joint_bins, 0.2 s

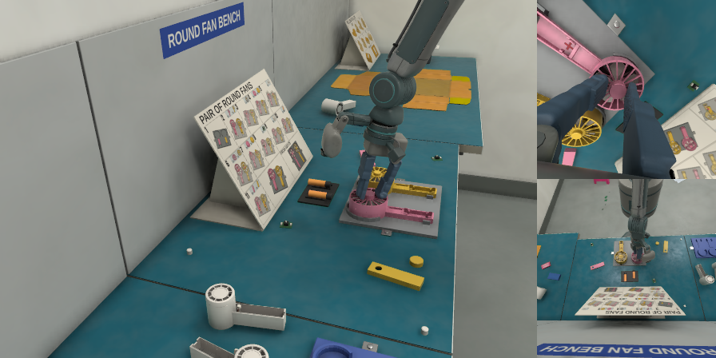R joints -3 50 107 19 15 42, 591 49 61, 16 9 -98, 83 53 18, 30. Torso joints 256. Base. Camera 323 978 594, 43 -77 -46, -88 -47 -3

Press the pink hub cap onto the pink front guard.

128 127 129 128 128 128 84 128 128 128 128
